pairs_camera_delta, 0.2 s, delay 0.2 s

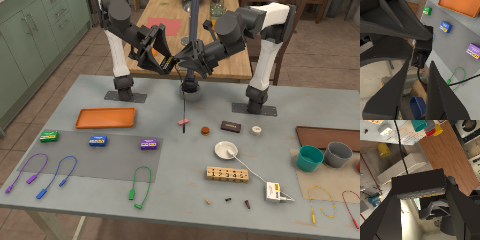R -46 -175 817, 85 51 13, 42 -81 41, 59. L -1 -188 798, -88 34 32, 47 59 66, 28. Camera 755, 0 -73 -69

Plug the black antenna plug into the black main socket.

R: position x=+0 y=+0 z=+0 grip=-10 | L: position x=+0 y=+0 z=+0 grip=-28
